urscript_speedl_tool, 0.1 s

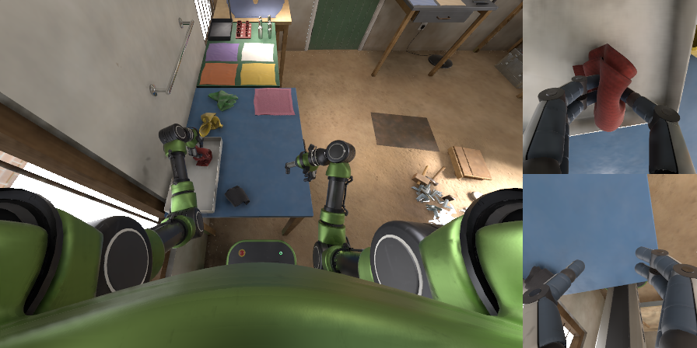R 159 684 343, -14 99 4, 96 14 -25, 66, tips 0 -42 145, 12 41 147, -12 41 146. L -319 754 513, 1 100 4, 28 -4 96, 17, tips 0 16 144, 12 -18 146, -12 -18 146. Base. Head 0 63. Camera 1575, 0 89 45, 100 0 0

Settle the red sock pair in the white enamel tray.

speedl(in_tool([0.000, 0.000, 0.000, 0.00, 0.00, 0.00]), a=5) # right
rq_move(122) # right
set_thumb([0.000, 0.000, 0.000]) # right
set_index([0.000, 0.000, 0.000]) # right
set_middle([0.000, 0.000, 0.000]) # right
speedl(in_tool([-0.005, -0.048, -0.013, -0.53, 0.00, -0.11]), a=5) # left
rq_move(250) # left
set_thumb([0.000, 0.000, 0.000]) # left
set_index([0.000, 0.000, 0.000]) # left
set_middle([0.000, 0.000, 0.000]) # left
set_base([0.000, 0.000, 0.00])
set_head([0.00, 0.00])
